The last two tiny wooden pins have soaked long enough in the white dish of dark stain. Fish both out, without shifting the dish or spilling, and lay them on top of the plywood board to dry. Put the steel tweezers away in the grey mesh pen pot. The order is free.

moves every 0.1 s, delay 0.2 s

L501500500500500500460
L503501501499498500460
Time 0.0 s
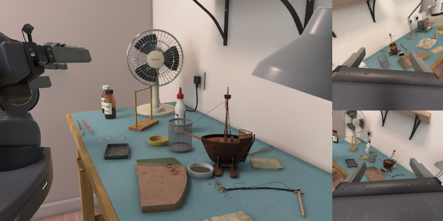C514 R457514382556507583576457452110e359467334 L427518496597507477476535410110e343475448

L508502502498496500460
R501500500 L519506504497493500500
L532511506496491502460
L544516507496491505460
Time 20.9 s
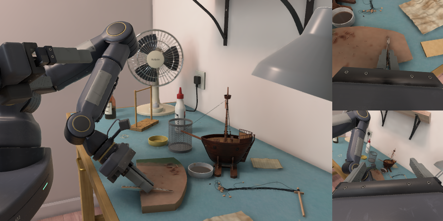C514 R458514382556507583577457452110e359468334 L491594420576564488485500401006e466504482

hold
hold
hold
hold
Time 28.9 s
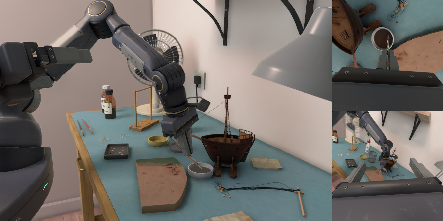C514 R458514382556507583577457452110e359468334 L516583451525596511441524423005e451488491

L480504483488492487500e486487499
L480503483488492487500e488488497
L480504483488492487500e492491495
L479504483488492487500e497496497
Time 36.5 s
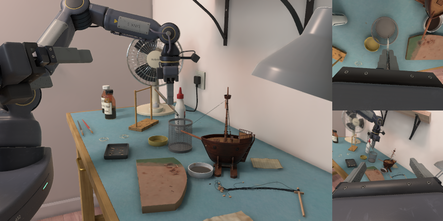C514 R458515382556507583577457452110e359467334 L505559502498600499507499400004e431484509

L499499499
hold
hold
L499500500
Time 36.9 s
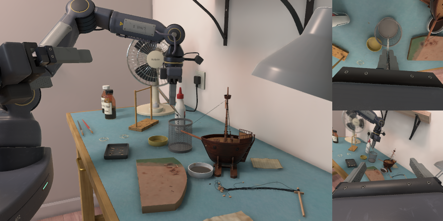C514 R458514382556507583576457452110e359467334 L506559503496600499507500400004e432485508

L501504500500500501500
L503511500500500503500
L506521500500500504500
L507528500500500505500
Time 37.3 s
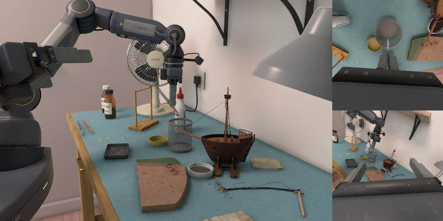C514 R458514382556507583576457452110e359467334 L506560503496600499507500400004e432485509

L508531500500500506500
L507531500500500505500
L506528500500500504500
L504524500
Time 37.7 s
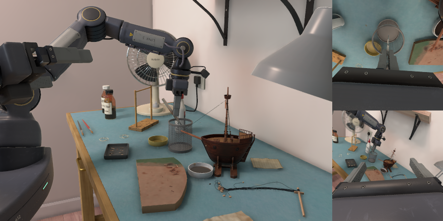C514 R458514382556507583576457452110e359467334 L510573503487599499507500400004e443495509

L503520500500500501500
L501515500500500501500
L501512500
L501510500500500501500
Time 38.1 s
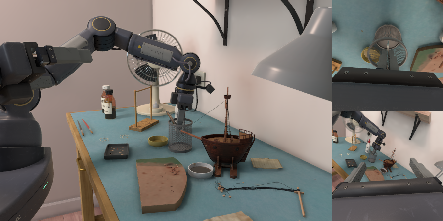C514 R458514382556507583576457452110e359467334 L512583503484599499507500400004e447501510

L501506500
hold
hold
hold
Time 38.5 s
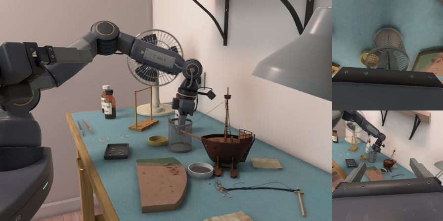C514 R458514382556507583576457452110e359467334 L513587503482598499507500400004e449503510

L499498500500500500514
hold
L499499499
hold
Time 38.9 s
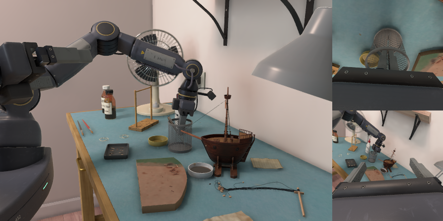C514 R458514382556507583576457452110e359467334 L513587503482598499507500400006e449503510

L499497499
L499492500
L500485500
L501479500
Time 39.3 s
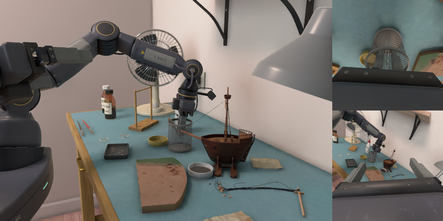C514 R458514382556507583577457452110e359467334 L513586503482598499507500400018e449503510

L502471500
L503461500
L503458499
L502461499
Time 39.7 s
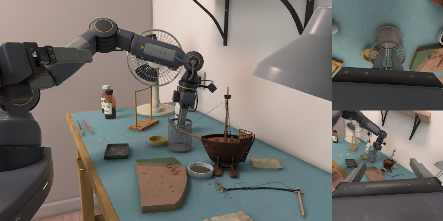C514 R458514382556507583577457452110e359467334 L514576504482598499507500400018e448499508

L502467500
L501478500
L500488500
hold
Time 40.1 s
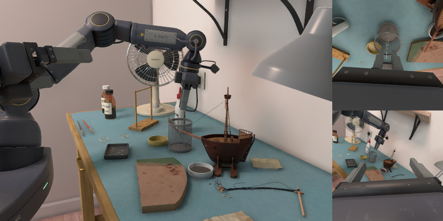C514 R458514382556507583576457452110e359467334 L515562503482598499507500400018e447496506

hold
hold
hold
hold
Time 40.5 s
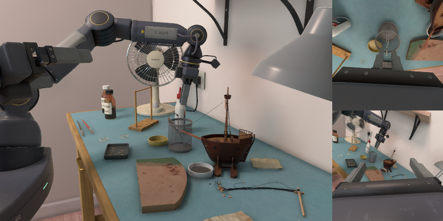C514 R458514382556507583577457452110e359467334 L515559504482598499507500400018e447495505

L499500500
hold
hold
hold
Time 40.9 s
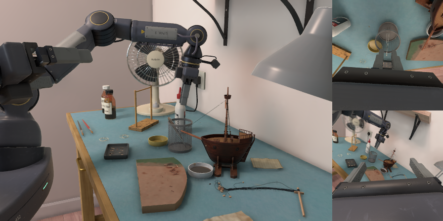C514 R458514382556507583577457452110e359467334 L515559504482598499507500400018e447495505

hold
hold
hold
hold
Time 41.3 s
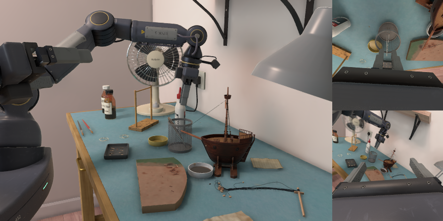C514 R458514382556507583577457452110e359467334 L515559504482598499507500400018e447495505

hold
hold
hold
hold
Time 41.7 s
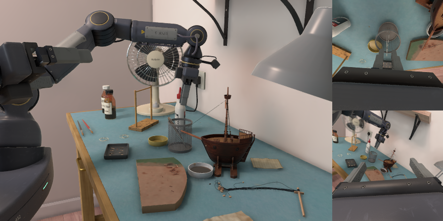C514 R458514382556507583577457452110e359467334 L515559504482598499507500400018e447495505

hold
hold
hold
hold
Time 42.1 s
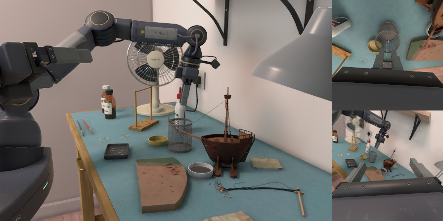C514 R458514382556507583577457452110e359467334 L515559504482598499507500400018e447495505

hold
hold
hold
hold
